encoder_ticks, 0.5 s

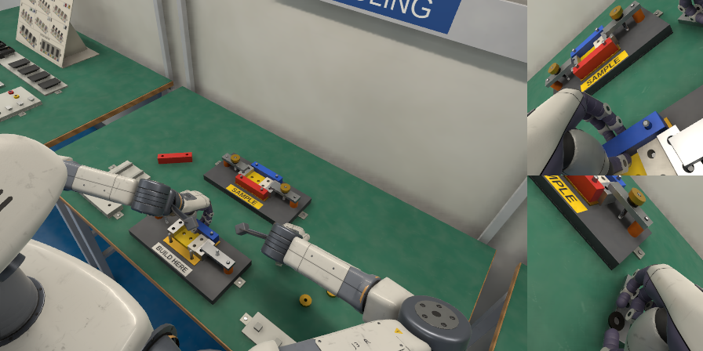R joints 73 49 -100 114 32 -63 82, 530 -173 5, 0 0 -100, 100 3 0, 15, tips 17 26 106, 17 68 107, 6 43 74, -10 40 66, -21 39 60. L joints 67 38 -87 121 32 -76 73, 486 58 50, 2 -1 -100, -97 26 -2, 17, tips 15 -30 124, 24 -62 126, 6 -62 126, -10 -43 56, -22 -41 51. Torso joints 664. Base. Camera -2 -305 832, 66 26 -70, 40 -92 4
2884,2607,906,3345,2408,1326,2977,15,17,26,106,17,68,107,6,43,74,-10,40,66,-21,39,60,2805,2476,1053,3423,2413,1183,2876,17,15,-30,124,24,-62,126,6,-62,126,-10,-43,56,-22,-41,51,664,0,0,2048

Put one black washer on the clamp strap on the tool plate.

2884,2609,907,3346,2415,1327,2974,7,18,31,107,18,62,108,6,43,74,-10,41,65,-21,39,60,2808,2476,1055,3426,2417,1180,2876,22,15,-27,125,24,-65,126,6,-66,126,-10,-43,56,-22,-41,51,664,0,0,2048
